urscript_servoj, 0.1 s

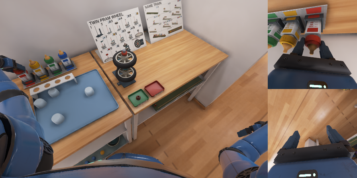R joints 56 27 78 0 -105 -56, 366 -642 711, 0 0 -100, 0 100 0, 94. L joints 56 60 45 17 -81 -33, 542 796 902, 46 18 -87, -37 93 -1, 52. Torso joints 532. Base. Head 7 55. Camera 101 9 1448, 57 7 -82, 12 -99 0
servoj([0.9793, 0.4702, 1.3550, 0.0001, -1.8259, -0.9793]) # right
rq_move(0) # right
servoj([0.9848, 1.0505, 0.7865, 0.2949, -1.4076, -0.5827]) # left
rq_move(113) # left
set_torso([0.532])
set_base([0.000, 0.000, 0.0000])
set_head([0.1235, 0.9585])

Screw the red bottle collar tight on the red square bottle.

servoj([0.9795, 0.4710, 1.3532, 0.0000, -1.8249, -0.9794]) # right
servoj([1.0067, 1.1226, 0.6388, 0.3764, -1.3986, -0.8110]) # left
rq_move(80) # left
set_base([0.000, 0.000, -0.0007])
